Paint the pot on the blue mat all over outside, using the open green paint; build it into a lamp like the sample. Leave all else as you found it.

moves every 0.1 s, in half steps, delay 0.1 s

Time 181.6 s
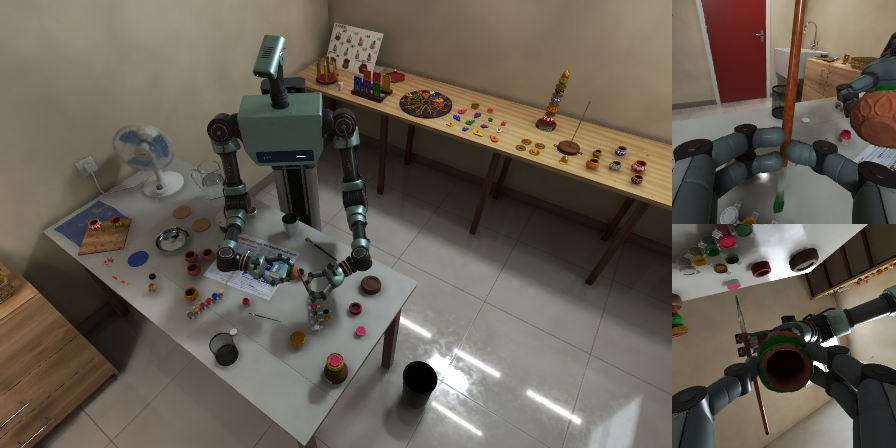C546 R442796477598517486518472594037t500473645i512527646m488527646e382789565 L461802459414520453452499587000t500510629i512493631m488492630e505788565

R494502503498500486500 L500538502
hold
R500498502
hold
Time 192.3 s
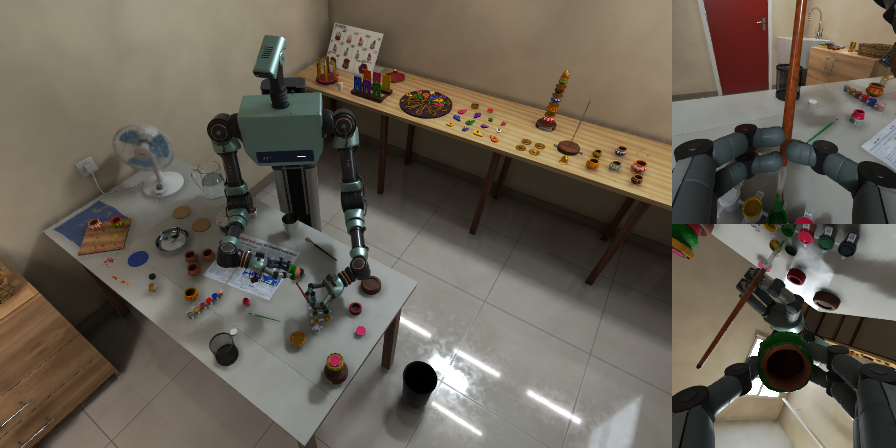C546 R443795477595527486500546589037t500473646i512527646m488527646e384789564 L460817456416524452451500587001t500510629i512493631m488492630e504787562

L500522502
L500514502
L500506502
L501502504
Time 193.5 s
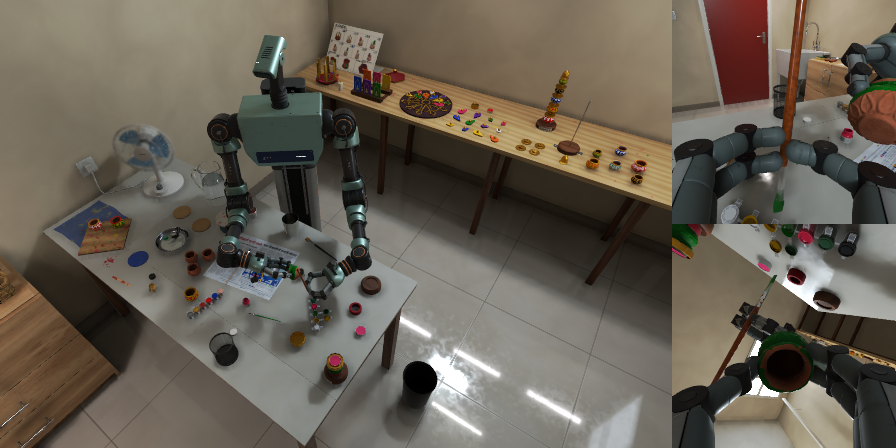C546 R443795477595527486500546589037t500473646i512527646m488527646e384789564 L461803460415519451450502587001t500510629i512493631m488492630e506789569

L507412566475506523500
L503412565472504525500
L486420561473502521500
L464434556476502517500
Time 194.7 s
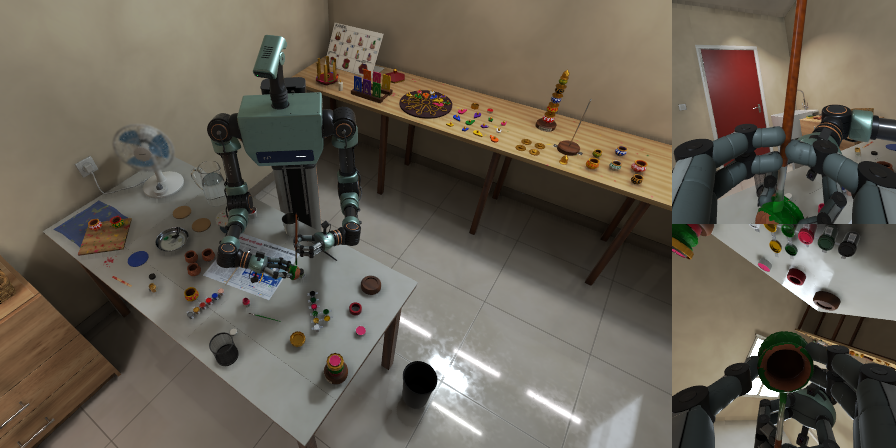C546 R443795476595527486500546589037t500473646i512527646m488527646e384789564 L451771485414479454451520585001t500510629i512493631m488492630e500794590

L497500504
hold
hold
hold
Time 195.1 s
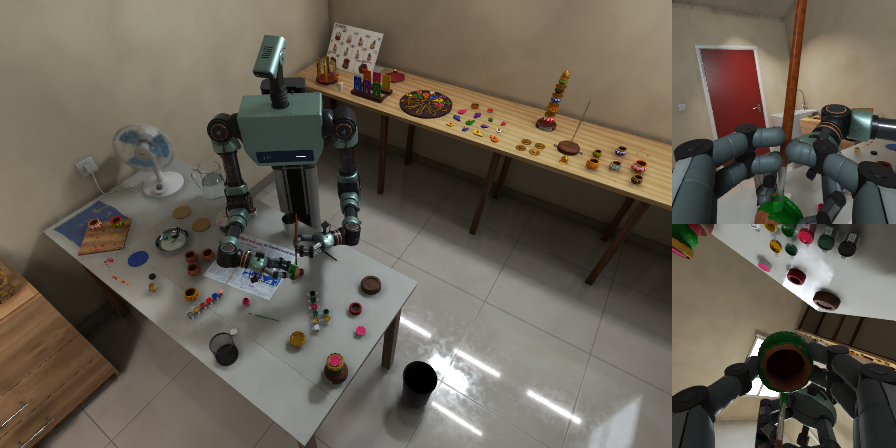C546 R443795477595527486500546589037t500473646i512527646m488527646e384789564 L451771485413479455451520585001t500510629i512493631m488492630e500794590

L500508498
R500498502492498501500 L499518494
R500498502459488505500 L499512492502500498500
R500498502422478510500 L499502490508502497500
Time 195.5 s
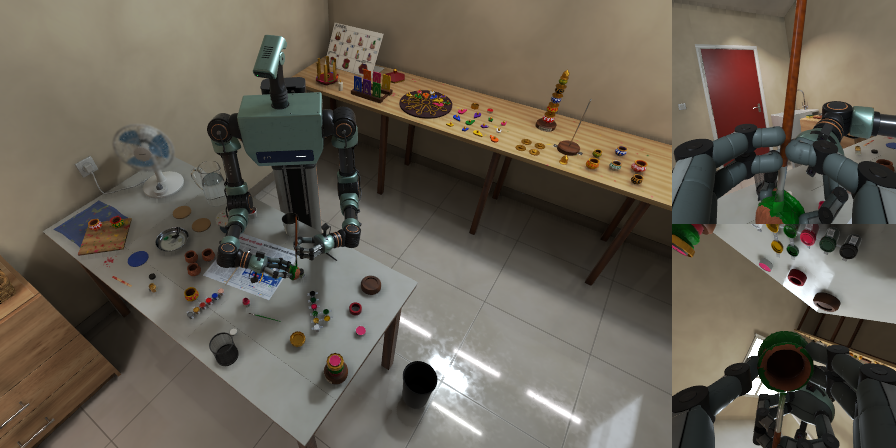C546 R443795477595527486499548588037t500473646i512527646m488527646e384789564 L451773484413479455451520585001t500510629i512493631m488492630e500794590

R500496502404472511500 L499498490510502497500
R499496504401472513500 L499496492510504499500i500516489m500512492
R501496504397472512500 L499494492508504499500
R501498504397472512500 L499494490508502499500
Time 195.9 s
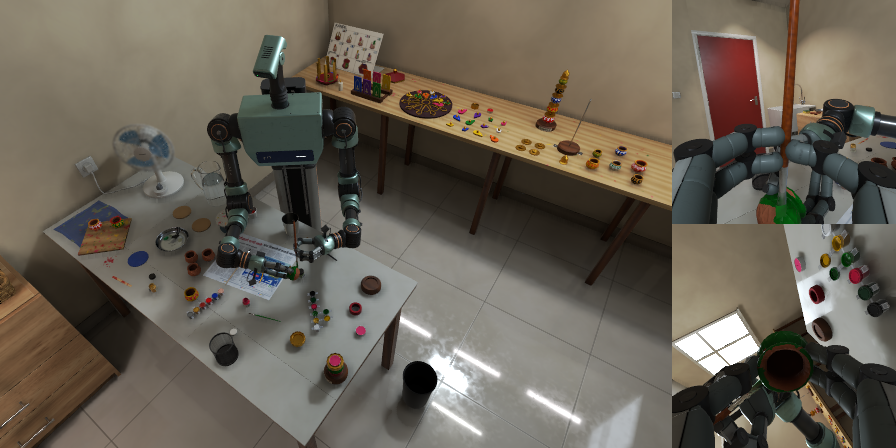C546 R443795476595527486479592533037t500472646i512527646m488527646e384789563 L451773482412484455453513587001t500510629i512493631m488492630e500794587

R502498502399472513500 L499494490510502499500
R500498502401472513500 L497494492510502499500
R500496502399472513500 L497496492508502499500
R499498504399472513500 L497496492508504499500
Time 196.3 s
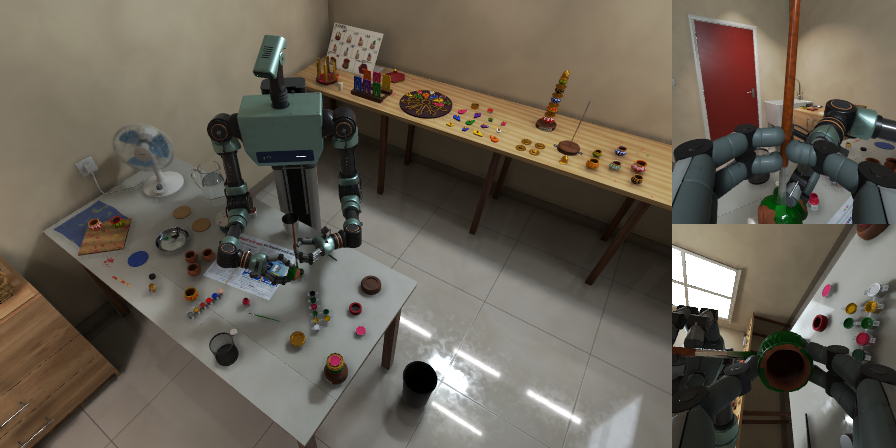C546 R443795476595527486470586458037t500473646i512527646m488527646e384789564 L451773479411488455454507589001t500510629i512493631m488492630e501793584

R499498504399472513500 L499496492510504499500
R500498502399472513500 L499494492510502499500
R500496502399472513500 L497496494508502499500
R500498502399472513500 L497496494508502499500
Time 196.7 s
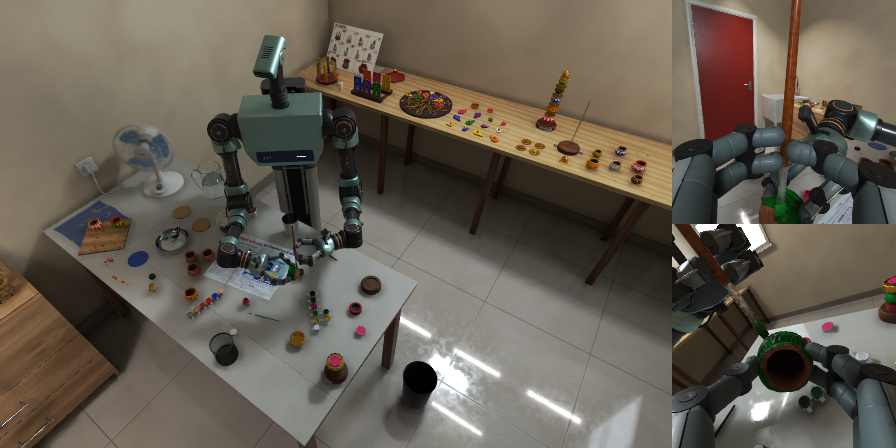C546 R443795476596526486478530407037t500473646i512527646m488527646e384789564 L451772477410492457456501590001t500510629i512493631m488492630e502793581

R500498502399472513500 L499496492510504499500
R502498502399472513500 L499496492510504499500
R502498502399472513500 L497498492508502499500
R499498504399472515500 L497498494508502499500
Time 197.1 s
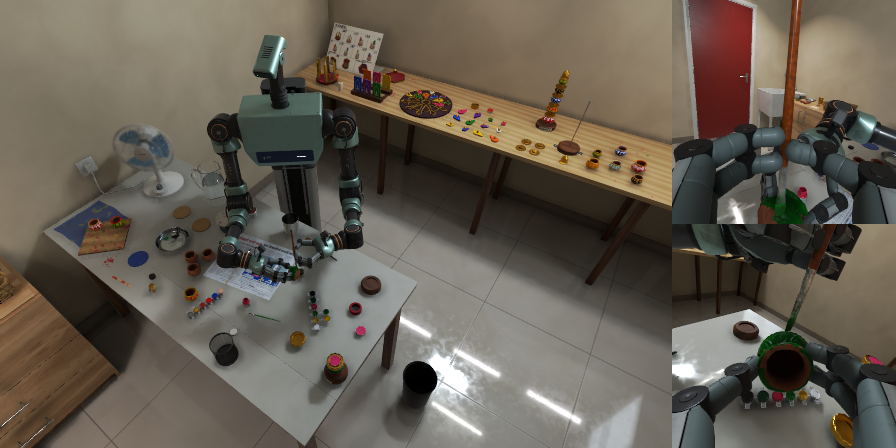C546 R443795476596526487499457410037t500473646i512526646m488527646e384789564 L451772475409497458459495591001t500510629i512493631m488492630e502792577

R499496504399472513500 L497498494510502499500
R500496502399472513500 L497500494510502499500
R500498502401474513500 L497500492508504499500m500511493
R500498502401472513500 L497498492508504499500
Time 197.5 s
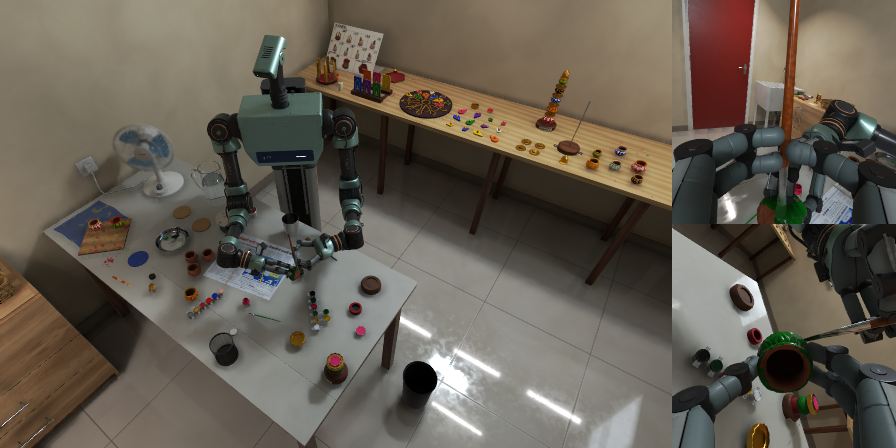C546 R443795477595527487518412455037t500472646i512526646m488527646e384789564 L450772474409500460460489591001t500510629i512493631m488492630e502791575

R502498502399472513500 L497500492510502499500
R500496502397472512500 L497500494510502499500
R499496504399472513500 L497500494508502499500
R500496502399472513500 L497500492508502497500
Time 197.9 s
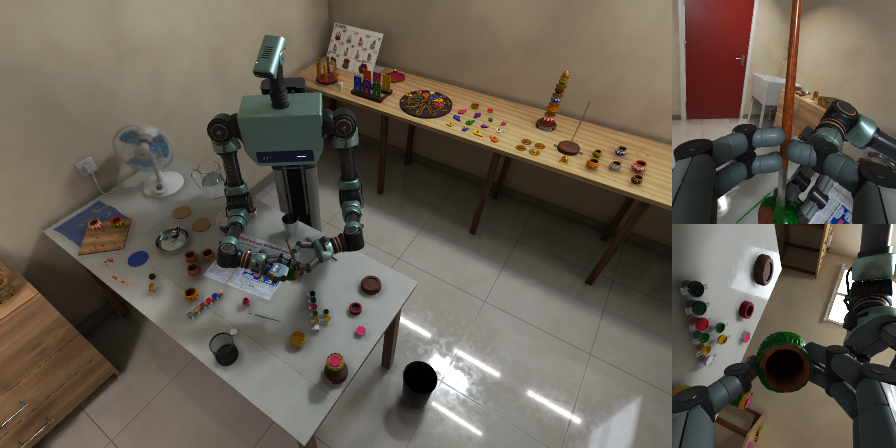C546 R443796476595526486529409529037t500472646i512526646m488527646e384789564 L450772471408504462462482591001t500510629i512493631m488492630e502790571

R502496502397472512500 L497500492508504499500
R502498502401472513500 L497502492510504499500
R500498502401472513500 L497502492510502499500
R500496502406474512500 L497500492508502499500
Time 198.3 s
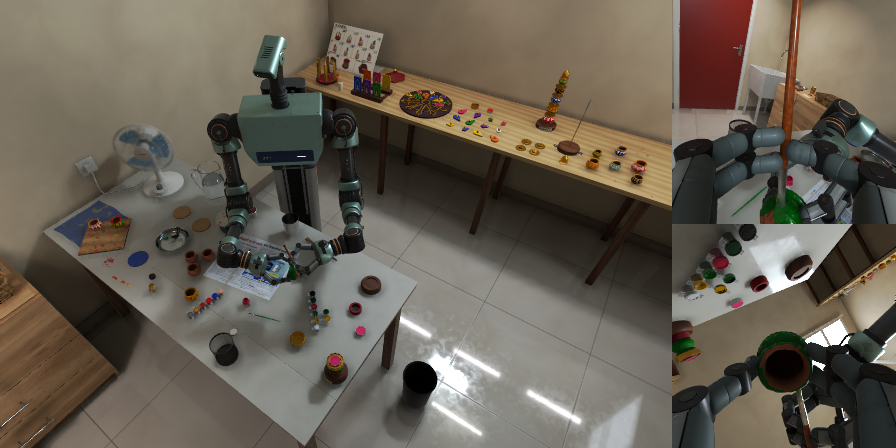C546 R443795477595527487524456587037t500472646i512526646m488527646e384789564 L449773469407508465464476590001t500510629i512493631m488492629e502789567

R500496502440484508500 L497490494
R500498502475494503500 L505482493
R500498502 L539496497492498501500
L571520499486494500500
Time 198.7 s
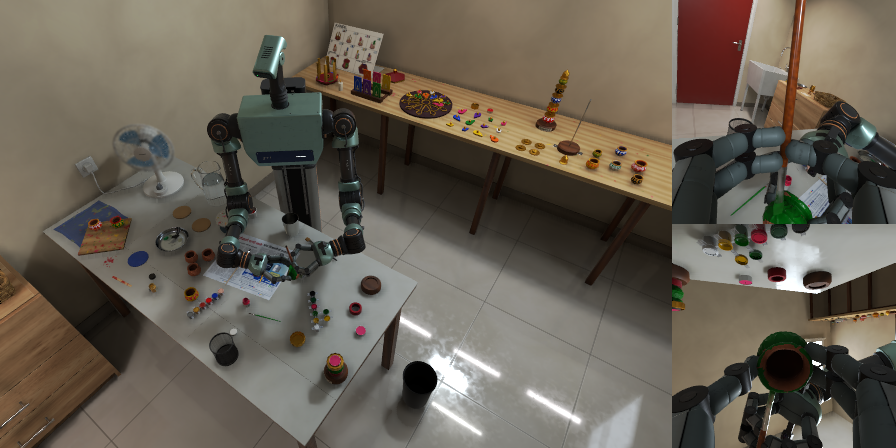C546 R443795476595526486514501599037t500472646i512526646m488527646e384789564 L449772467406510466465473590001t500510629i512493631m488492630e502787564

L562552492485492494500
R501498504506502501500 L535576482486492486500
R498498502531508496500 L508592473487490480500
R496498501552514491500 L496598469489488476500
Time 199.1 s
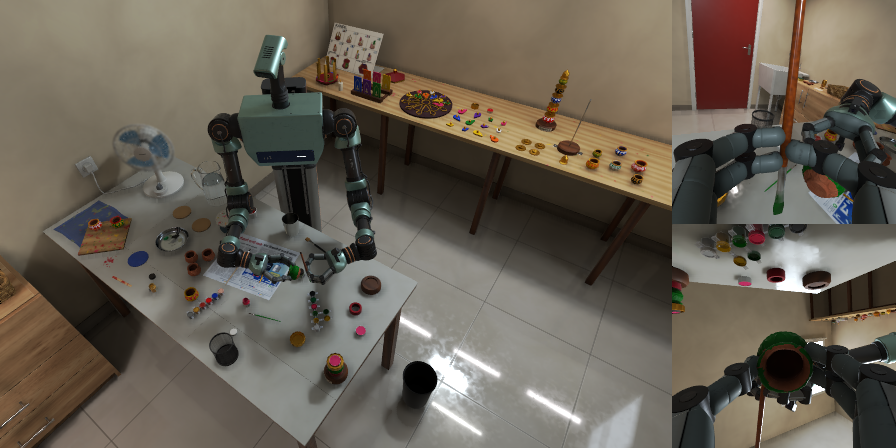C546 R444795477595527486515497599037t500472646i512526646m488527646e384789564 L462785464409512460458486590001t500510629i512493631m488492630e510787566

R494500501538510487500 L492602469491488475500
R494504503513504482500 L496600473493490477500
R494504501501500480500 L498590484496494485500
R494502501496500481500 L499570494
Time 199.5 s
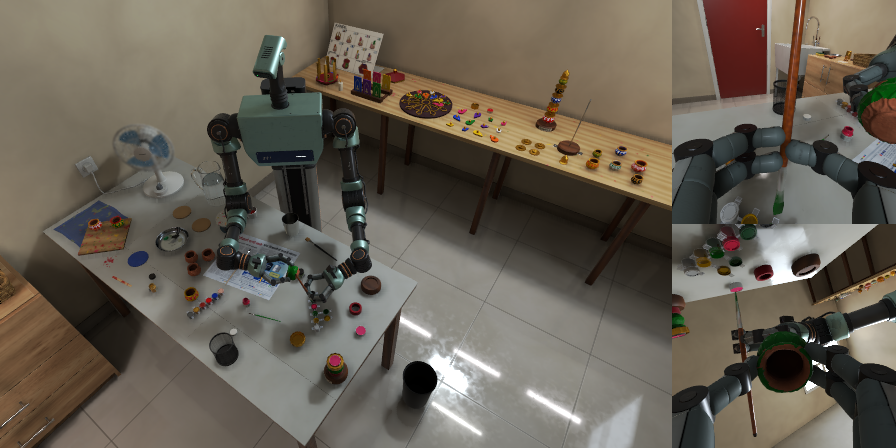C546 R442796477597519486519473595037t500472646i512526646m488527646e383789564 L460807457415523452451499587001t500510629i512493631m488492630e505788565

L500540500
R498498502499500496500
R500496502
L499498504500500498500
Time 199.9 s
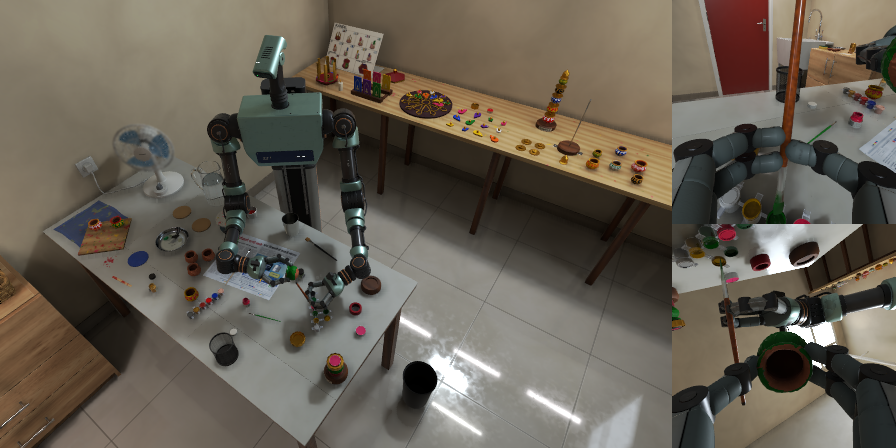C546 R442796476598512486517473595037t500472646i512526646m488527646e381789564 L461814457416524452450500587001t500510629i512493631m488492630e504787563

hold
hold
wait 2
L500496500
L500494500
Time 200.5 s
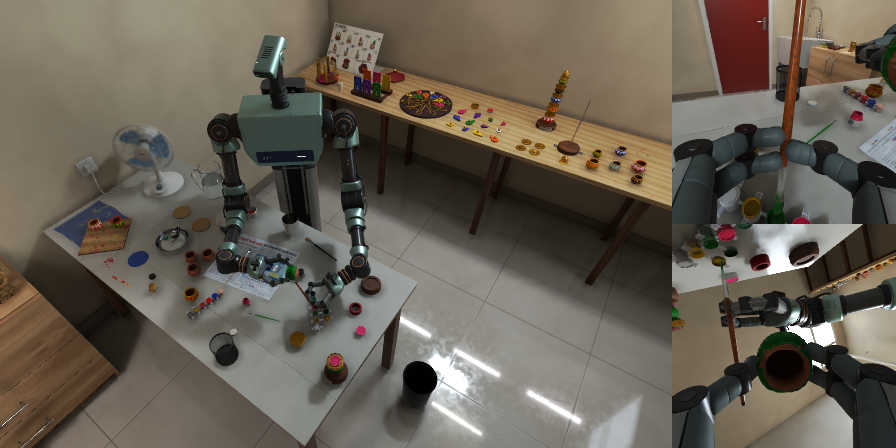C546 R442796476598512486517473595037t500472646i512526646m488527646e381789564 L461815457416525452450500587001t500510629i512493631m488492630e504787564

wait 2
Rt500515496m500488497
Li500517488m500511493
R497500504501500496500 L500506502
R496502503498500488500 L498518502
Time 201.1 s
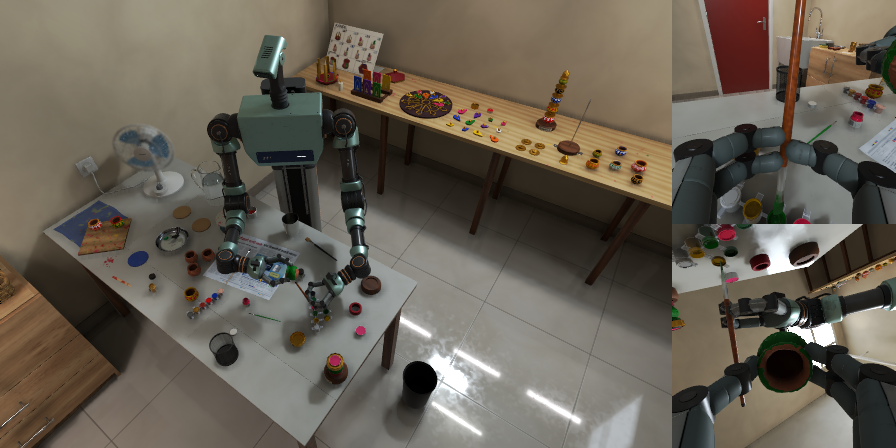C546 R442796476598512486517474595037t500472646i512526646m488527646e381789564 L461814457416525452450500587001t500510629i512493631m488492630e504787563

R494502501496500481500 L498526500
R494502501497500479500 L498532500
R496502501498500484500 L498528500
L500518502
